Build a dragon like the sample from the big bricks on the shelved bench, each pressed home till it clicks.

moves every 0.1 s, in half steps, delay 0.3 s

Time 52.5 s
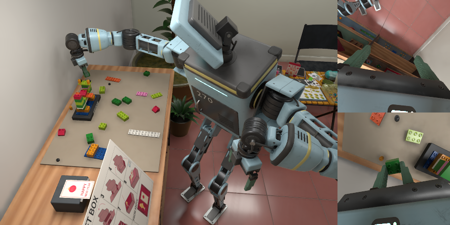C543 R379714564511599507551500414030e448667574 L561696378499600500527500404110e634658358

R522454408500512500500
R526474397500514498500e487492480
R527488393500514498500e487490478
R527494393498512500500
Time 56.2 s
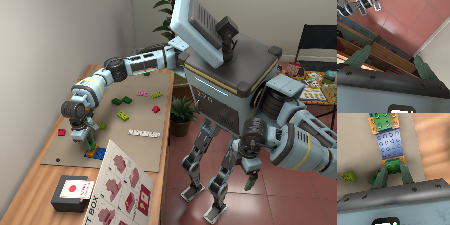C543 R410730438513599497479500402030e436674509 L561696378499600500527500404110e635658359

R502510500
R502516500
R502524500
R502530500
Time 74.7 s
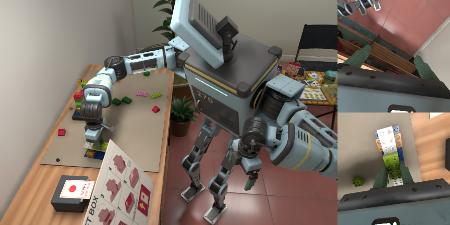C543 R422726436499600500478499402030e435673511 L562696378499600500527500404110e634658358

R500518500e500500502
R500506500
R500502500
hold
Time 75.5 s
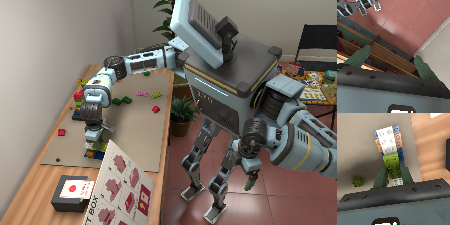C543 R422727435499600500478500402030e435673511 L561696378499600500527500404110e635658358

hold
hold
R502496500
R502480502
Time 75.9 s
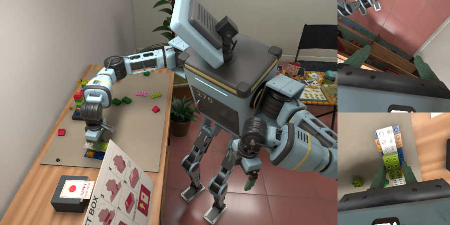C543 R422727435499600500478500402039e435673511 L561696377499600500527500404110e635658358

R505458509500498500500
R519444527500486498500
R534438547500476498500
R546444565500470500500
R553452574500468500500e495476570
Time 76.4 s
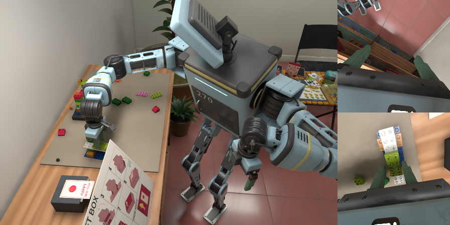C543 R422723436499600500479500402039e435671512 L561696377499600500527500404110e635658359

R556458576502468498500e498478572
R556462576502468498500e503484569
R556462576500466498500e507486570
R556462576500468498500
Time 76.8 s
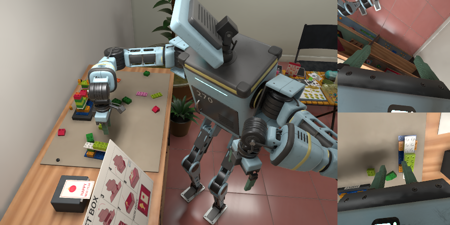C543 R431711449499600499499499400039e433666525 L561696378499600500527500404110e635658358

R556462576502468498500
R554464576502468498500
R551466571500468498500
R546472565500468498500
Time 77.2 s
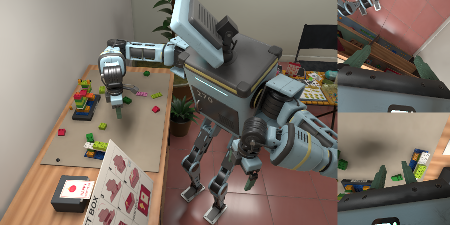C543 R443702465499600499523499403039e434663540 L561696378499600500527500404110e635657359

R534490547502472498500
R522506529502478498500
R511510512500488498500
R503504504500496500500
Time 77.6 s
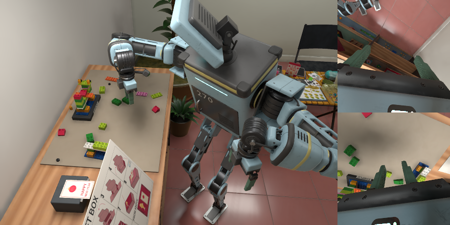C543 R454695480499600499546500411039e438661553 L561696378499600500527500404110e635658359

hold
hold
B500500499
B497497490
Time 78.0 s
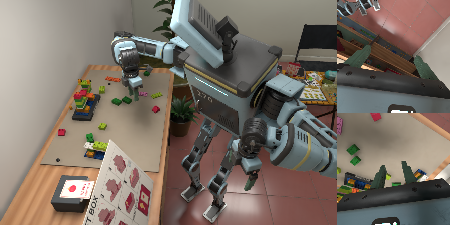C543 R457696484500600500555500416039e439661556 L561696378499600500527500404110e635658359

B492491475
B486484458
B481479444
B479476436
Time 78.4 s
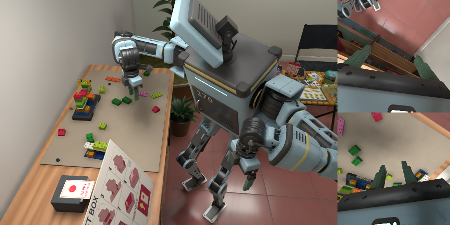C543 R457696487500600500553500415039e440661558 L559696378499600500525501403110e633658358

B478476435
R500500498 B480478440
B484482450
R501500496 B488487464
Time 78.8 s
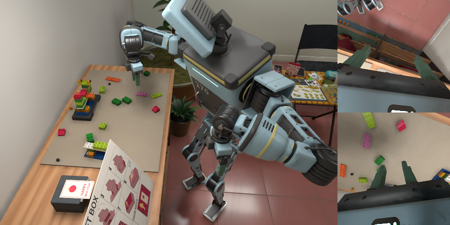C543 R458696519500600500538500407039e451661588 L540696395499600500508500400110e612658361

B494494482
B498496490
B497492482
B494484464
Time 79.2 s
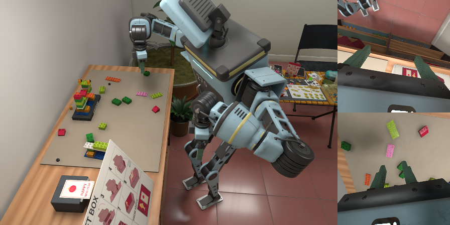C543 R463696544500600500525500403039e468661616 L527696410500600500495500400110e591658367

B490476448
B487471438
B486469435
B488471438
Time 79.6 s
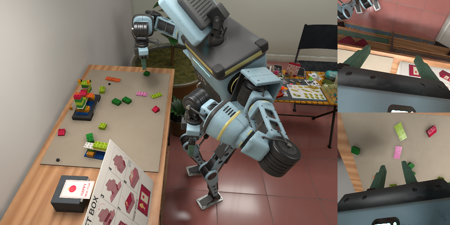C543 R466696560500600500515500401039e479661634 L517696420499600501485501401110e576658373

B490476448
B492483461
B496491479
B499496490
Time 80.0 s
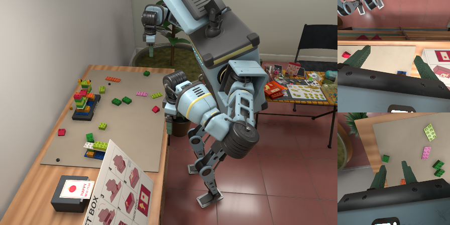C543 R475696590500600500499500400039e497661657 L503696443500600500469500405110e555658385

B500493486
B499485471
B499477456
B498471445
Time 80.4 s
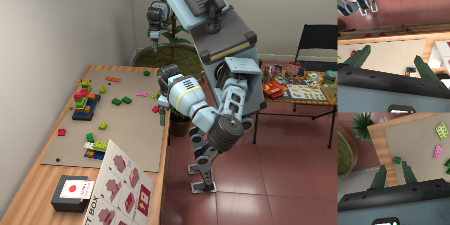C543 R480696600500600500492500400039e508661668 L498696452500600500463500407110e545658392

B497468439
B497469439
B498472444
B498476454
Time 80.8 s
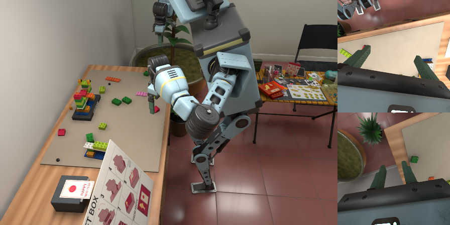C543 R489696623500600500479500402039e524661683 L486696474500600501451500413110e528658405

B499483466
B499491482
hold
hold
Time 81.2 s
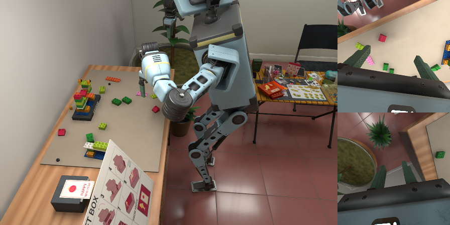C543 R504696646500600500464500407039e549661702 L478696500500600500438500422110e506658427

hold
hold
hold
hold
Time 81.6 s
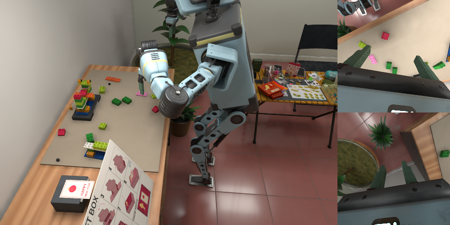C543 R506696648500600500462500407039e554661705 L477696502500600501436500423110e503658431

hold
L498502502500500500460
L487512510500500500460
L473524521500498500460
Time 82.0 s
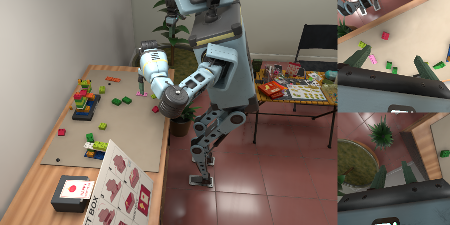C543 R506696649500600500462500407039e554661705 L477696502500600501436500423110e503658431

L455540532500498500460
L442552543500498500473
L435558548500498500500
L435556550500496500500
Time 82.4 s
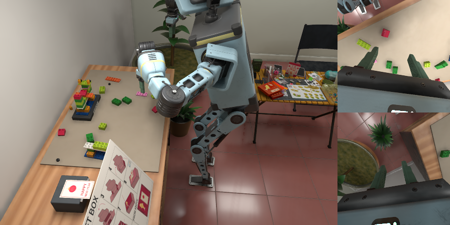C543 R506696649500600500462500407039e554661705 L473699505500600501437500422067e500658433

L435558548
L433558549e457518551
L435558548500498502500e458516555
L435556548
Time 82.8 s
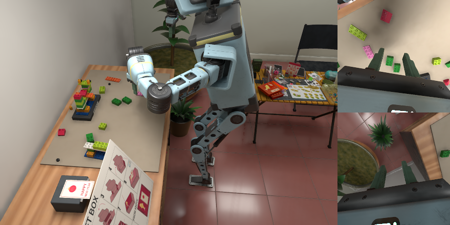C543 R506696649500600500462500407039e554661705 L459712515501600500439501421047e489663443

L440556544500498500500
L449552537
L467546524500498502500
L482534514
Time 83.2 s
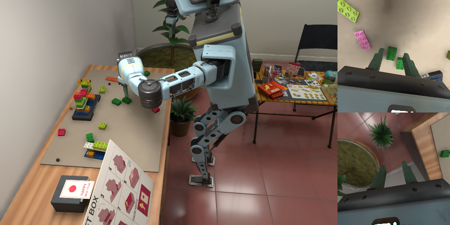C543 R506696649500600500462500407039e554661705 L445724525501600500439500420047e480667455

L493518505502498502500
L498506502
hold
L500500500
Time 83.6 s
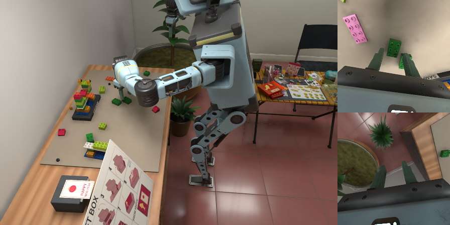C543 R506696649500600500462500407039e554661705 L439733530500600500440500420047e476672463

L500502500
L502508498
L504516499500502500500
L502522498
L500524500
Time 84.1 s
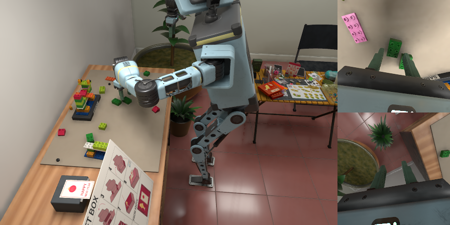C543 R506696649500600500462500407039e554661705 L439733530500600500441500419047e476672463

L500522500
L500518500
L500510500
L500504500
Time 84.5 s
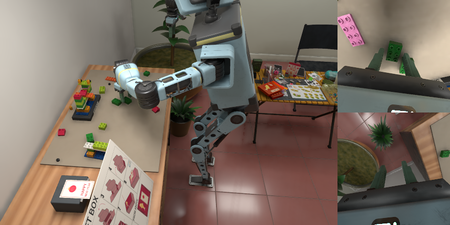C543 R506696649500600500462500407039e554661705 L439739530500600500440500420047e476675463

hold
L500502500500500500473
hold
hold
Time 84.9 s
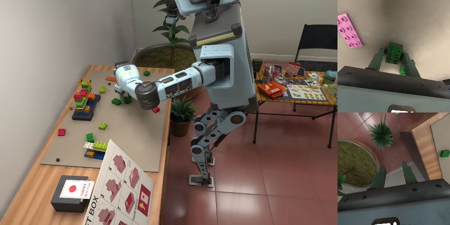C543 R506696649500600500462500407039e554661705 L439740530500600500440500420047e476676463

hold
hold
hold
L500486500
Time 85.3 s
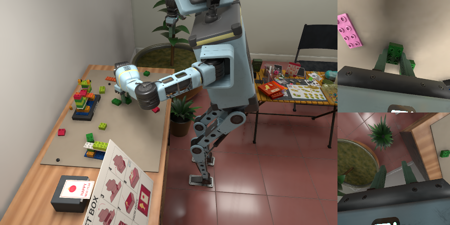C543 R506696649500600500462500407039e554661705 L439740530500600500440500420030e476676463

L500464500e499478496
L500444484500498500500e504468482
L500432458500492500500e517466464
L499438429500490500500e530470445
L498458409500488500500e539478437
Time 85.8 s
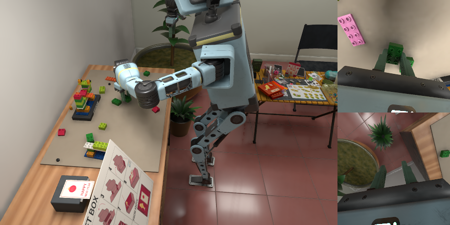C543 R506696649500600500462500407039e554661705 L439735530499600500440500420030e476674463

L500478397498488498500e548488432
L498484395500488500500e551490434
L498490393500488500500
L500492393500488500500
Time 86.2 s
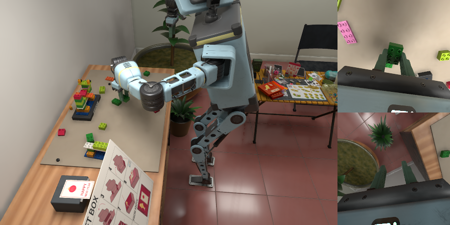C543 R506696649500600500462500407039e554661705 L439724513499600500447500415030e482668452

L498488393498488500500
L498492395498488498500
L498490395500488500500
L498490393500490500500
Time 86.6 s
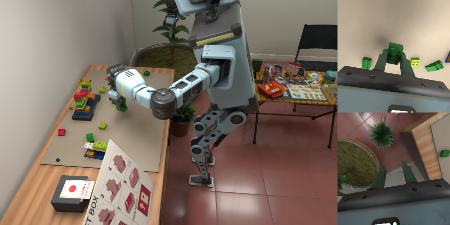C543 R506696649500600500462500407039e554661705 L439722490499600501454500411030e494666438

L498490393498490500500
L498490395498488500500
L498490395500488500500e537490479
L498492393500488500500e535492482
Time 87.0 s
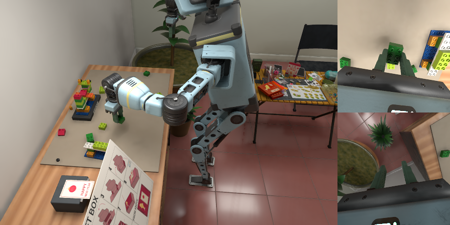C543 R506696649500600500462500407039e554661705 L439719464500600500463500407030e507666428

L500498397498488500500e526496487
L501510405498488500500
L499520429500490500500
L497530459500490500500
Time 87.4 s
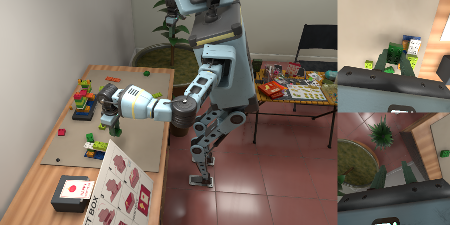C543 R506696649500600500462500407039e554661705 L439718444500600501470501404030e513664425

L498526484
L501514496
hold
hold
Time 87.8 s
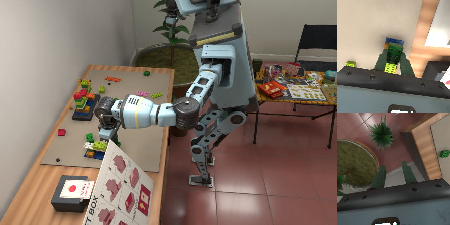C543 R506696649500600500462500407039e554661705 L439722431501600500478501403030e515665424

L500500500500498500500
hold
hold
L494502501
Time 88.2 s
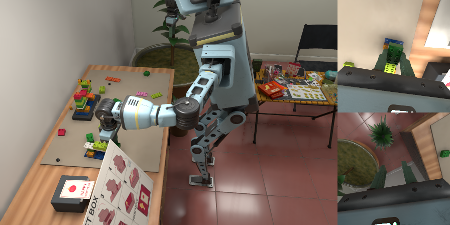C543 R506696649500600500462500407039e554661705 L439723431500600500478500402030e516665424

L490506503
L487508504500500502500
L488508502
L494510501
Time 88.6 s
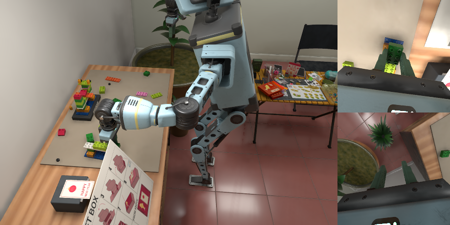C543 R506696649500600500462500407039e554661705 L438724431500600500479500402030e515665424

L498512502
L500510500
L500508500
L500510500
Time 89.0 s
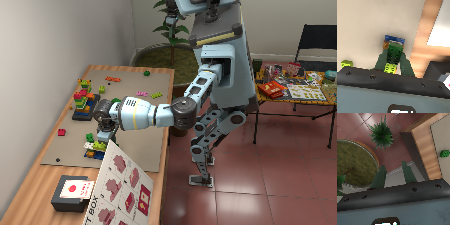C543 R506696649500600500462500407039e554661705 L436726432500600500479500402030e513666425

L500516500
L500524500
L500532500
L500530500
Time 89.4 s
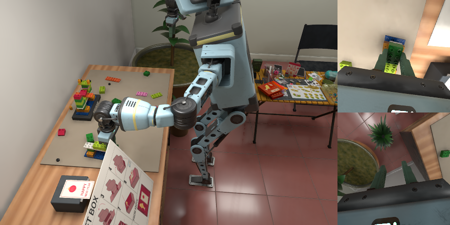C543 R506696649500600500462500407039e554661705 L436727432499600500479500402030e513666425

L500528500
L500516500
L500506500
L500502500
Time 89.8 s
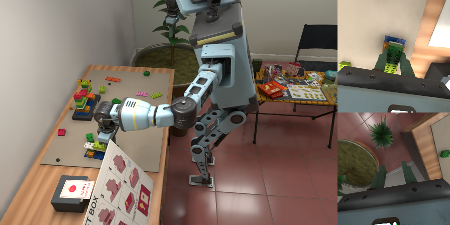C543 R506696649500600500462500407039e554661705 L436728432499600500479500402030e513666425

hold
hold
hold
L500502500500498500510
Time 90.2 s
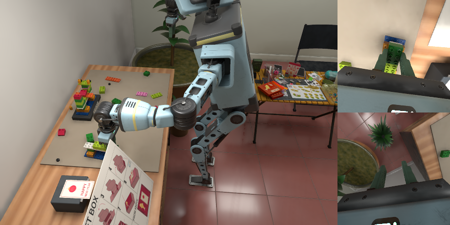C543 R506696649500600500462500407039e554661705 L436728432499600500479500402030e513667425

L500502500500498500509
L500502500500500500500
hold
L500496500
L500474500
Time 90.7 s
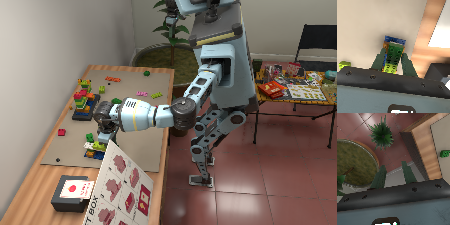C543 R506696649500600500462500407039e554661705 L436728432499600500479500402039e513666425

L499452508500502500508
L497444538500504500500
L492450572500508500500
L489474595500510500500e468492516
L488500607500510500500e461494521
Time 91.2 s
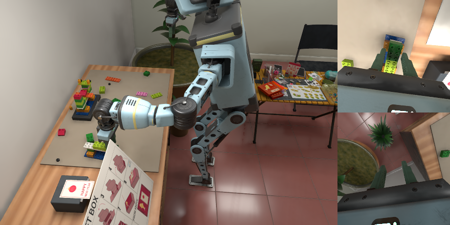C543 R506696649500600500462500407039e554661705 L436722432499600500479500402043e513666425

L487516611500510500500e458500525
L487520611500510500500
L487520609500510500500
L487520609500510500500
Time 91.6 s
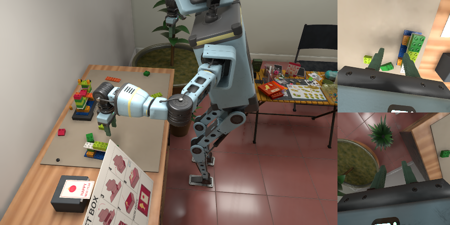C543 R506696649500600500462500407039e554661705 L434717454499600500471500404047e506664429

L489520612502510498500
L489520612502510498500e447506549
L487520609500510500500e446504555
L487518609500510500500e448506560
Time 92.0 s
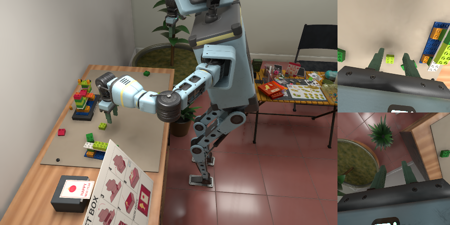C543 R506696649500600500462500407039e554661705 L431721475499600499465499406047e497666435

L489522612500512500500e449510566
L487520609500512500500
L488520603500510500500
L489522593502510500500
